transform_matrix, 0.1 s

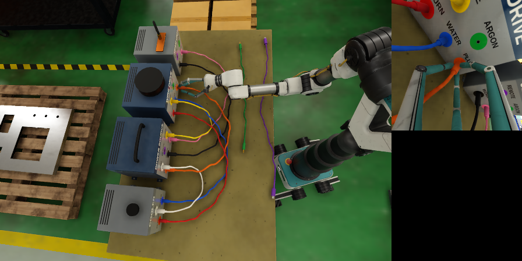R 607 -537 47, 86 -35 -38, -15 -87 47, 18, tips 0 -17 200, 14 8 200, -11 6 200. Base. Camera 580 96 1089, 2 -34 -94, -96 27 -12
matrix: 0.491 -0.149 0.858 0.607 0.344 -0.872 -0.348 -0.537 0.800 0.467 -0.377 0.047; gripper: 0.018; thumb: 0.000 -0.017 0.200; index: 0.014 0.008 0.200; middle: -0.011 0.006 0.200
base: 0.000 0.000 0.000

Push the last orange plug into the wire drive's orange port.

matrix: 0.492 -0.149 0.858 0.608 0.344 -0.872 -0.349 -0.538 0.800 0.467 -0.378 0.048; gripper: 0.000; thumb: 0.000 0.001 0.194; index: -0.005 -0.003 0.192; middle: 0.007 -0.004 0.191
